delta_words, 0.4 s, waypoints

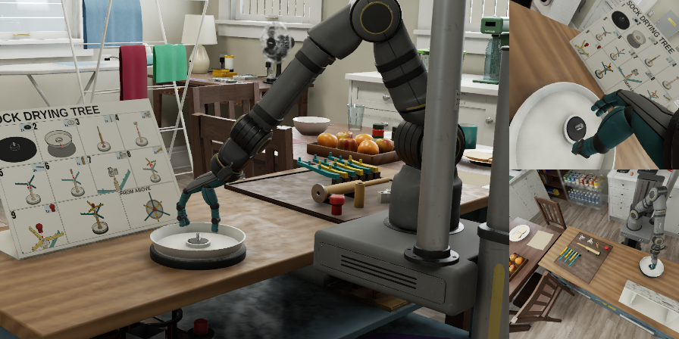R -100 433 1478, -1 100 -1, -87 0 49, 59, tips 13 3 105, 18 75 106, 3 74 105. Base. Camera 495, 0 21 98, 100 -2 0

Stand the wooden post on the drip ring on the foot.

R right 33 up 58 away 41 tipnear 5 cw 2 tipleft 3 open 2t500499500i500502500m500502500 B500500500
